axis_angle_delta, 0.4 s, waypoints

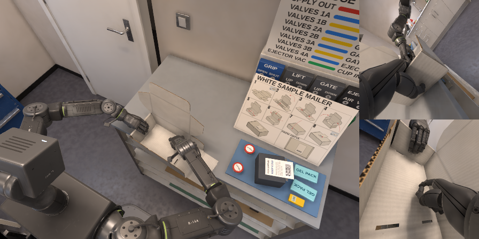R 498 -93 826, 2 3 -100, 60 80 3, 0, tips 27 66 79, 25 95 101, 4 33 53, -8 32 49, -18 31 46. L 490 111 851, 20 -25 -95, 6 97 -24, 19, tips 14 -33 101, 18 -65 106, 3 -65 106, -10 -67 102, -23 -72 92. Base. Camera 104 -388 1838, 46 30 -84, 49 -87 -5

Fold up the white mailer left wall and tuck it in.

right position: -0.1 -0.2 -0.7; rotation: -0.83 0.53 -0.18 1.9; thumb: 0.0 0.0 0.0; index: -0.5 -2.0 0.5; middle: 0.0 0.0 0.1; ring: 0.0 0.0 0.0; little: 0.0 0.0 0.0
left position: 0.1 0.2 1.7; rotation: 1.00 -0.05 0.02 12.6; gripper: 0.4; thumb: 0.2 -1.9 -1.0; index: -0.1 2.1 -0.5; middle: 0.1 1.4 -0.3; ring: 0.0 0.4 0.0; little: 0.0 0.1 0.0
base: 0.0 0.0 0.0
